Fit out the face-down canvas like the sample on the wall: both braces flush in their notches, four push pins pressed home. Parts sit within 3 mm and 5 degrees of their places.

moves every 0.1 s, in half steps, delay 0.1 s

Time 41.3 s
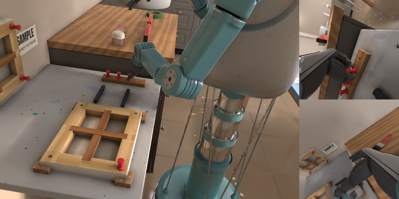C533 R496559519456549424435542564096t515488623i521606624m504606625e584576555 L492637504453587513474500403018t515469625i524436625m507436626e533587409

Lt500495500i500505500m500506500
Lt500495500i500506500m500506500
Lt500500499i500506500m500501499
Lt500498499i500503499m500503498
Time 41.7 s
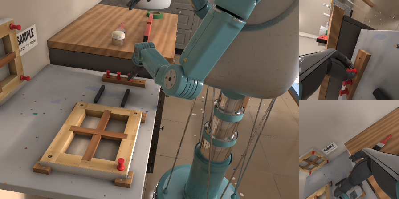C533 R496559519456549424435542564096t515488623i521606624m504606625e584576555 L492637504453587513474500403008t515465625i524442626m507442627e533587409

L500496500t501491497m499505497
L500482500t501485496i499503498m499507497
L498466496t501486496
L493454486t501489497i499504499
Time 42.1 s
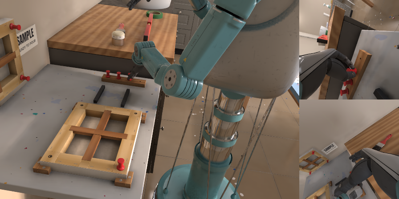C533 R496559519456549424435542564096t515488623i521606624m504606625e584576555 L493636504453588512474500403006t515464624i524444625m506443626e533587409

L486454465500498500500i499505498m500507497
L474468431500496498500
L465482406t500489496
L460490396500496498500t500487495m499508497
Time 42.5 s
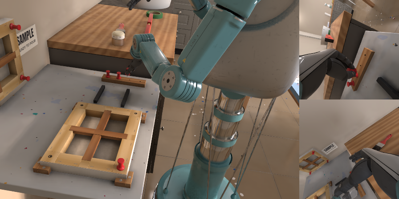C533 R496559519456549424435542564096t515488623i521606624m504606625e584576556 L490627496453588512475500403005t516463625i524444625m507443626e531586401

L460494396500496496500t500485495i499506498m499509497
L460496396500496496500t500487496e493466416
L460498396498496498500t500490497i499504499m500507497
L460498396498496498500
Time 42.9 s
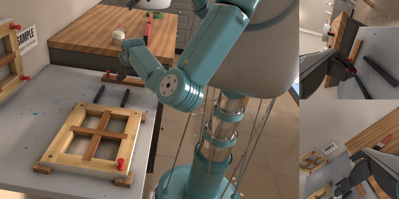C533 R496559519456549424435542564096t515488623i521606624m504606625e584576555 L481625474455589511478501403004t515463624i524445625m506443626e528580382

L460498396500496498500
L460498396500494498500
L460498394498494496500
L460498394
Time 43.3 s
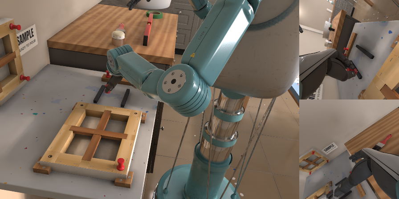C533 R496559519456549424435542564096t515488623i521606624m504606625e584576555 L473625451456589509481501402005t515463624i524445625m507443626e527569366

L460498396500496498500e499444450
L460498396500496498500e504452458
L460498396500496496500
L460496396500496496500
